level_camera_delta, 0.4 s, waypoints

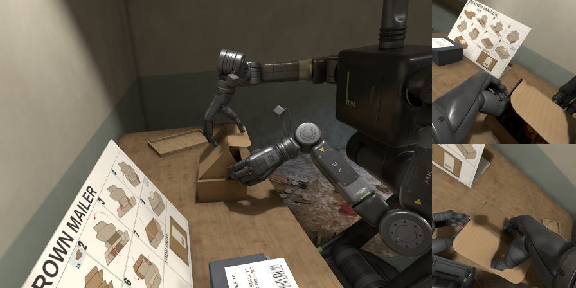R 19 306 791, 39 92 2, -92 39 -5, 81, tips 15 -2 125, 21 95 126, 4 95 126, -13 96 122, -28 96 107. L 32 371 690, -71 52 47, 55 0 83, 6, tips 17 -38 123, 21 -61 126, 4 -57 125, -12 -52 120, -27 -56 109. Base. Camera 1277, -2 39 92, 100 6 0

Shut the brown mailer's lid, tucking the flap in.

R500500501500500500499t500500500i500500500m500500500r500500500l500500500 L503499496498512497515t499510500i500492499m500491500r500487502l500490500 B500500500
